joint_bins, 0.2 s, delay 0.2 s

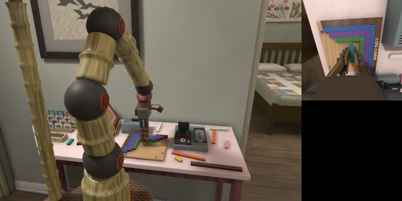R joints -7 -13 38 111 0 44 -97, 429 53 55, 0 0 -100, 97 25 0, 17. Torso joints 26. Base. Camera -419 -391 596, 85 41 -33, 43 -90 -1

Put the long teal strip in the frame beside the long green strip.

127 130 130 129 128 124 127 22 128 128 128 128
